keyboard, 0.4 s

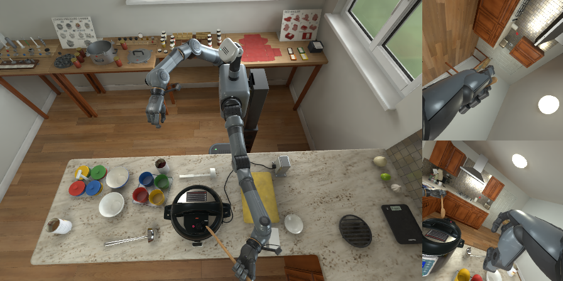R -249 726 518, 1 88 -47, -20 -46 -87, 21, tips 17 20 108, 26 72 109, 6 44 75, -13 40 66. L 84 829 -77, -50 -78 -37, 39 -59 71, 0, tips 57 -99 77, 25 -46 57, 6 -44 53, -14 -42 48. Base. Camera 1272, -1 86 51, 100 1 0

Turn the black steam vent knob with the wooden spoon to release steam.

L> a1 w1 middle 0 0 1
